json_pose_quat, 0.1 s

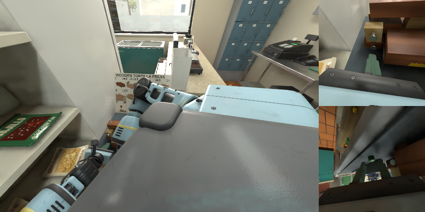R 230 -290 855, -29 -71 -64, 93 -37 0, 34. L 493 -204 852, 46 -69 -56, -89 -38 -26, 0. Base. Head -62 41. Camera 89 -74 1422, 35 -66 -66, -88 -47 0
{"right": {"position": [0.230, -0.290, 0.855], "rotation": [0.236, 0.751, 0.508, -0.350], "gripper": 0.034}, "left": {"position": [0.493, -0.204, 0.852], "rotation": [0.156, 0.702, -0.534, 0.445], "gripper": 0.000}, "base": [0.000, 0.000, 0.000], "head": [-1.081, 0.722]}

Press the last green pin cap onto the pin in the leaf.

{"right": {"position": [0.228, -0.295, 0.845]}, "left": {"position": [0.493, -0.204, 0.853]}}
